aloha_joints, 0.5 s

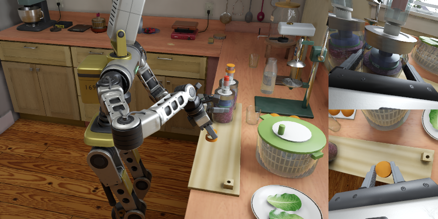R joints 95 71 -91 132 -111 69 51, 433 -225 1046, 53 14 -84, 25 -97 0, 37. L joints 22 16 -56 114 -50 -75 -114, 504 76 1008, 99 14 -8, 14 -99 0, 100. Torso joints 447. Base. Camera 333 -1221 1703, -7 87 -49, 100 9 0
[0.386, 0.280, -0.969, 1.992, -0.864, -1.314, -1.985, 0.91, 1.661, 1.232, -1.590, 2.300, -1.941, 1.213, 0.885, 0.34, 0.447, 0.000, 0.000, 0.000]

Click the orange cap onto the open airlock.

[0.386, 0.280, -0.968, 1.993, -0.859, -1.316, -1.988, 0.81, 1.791, 0.850, -1.450, 2.126, -1.720, 1.346, 0.843, 0.24, 0.448, 0.000, 0.000, 0.000]
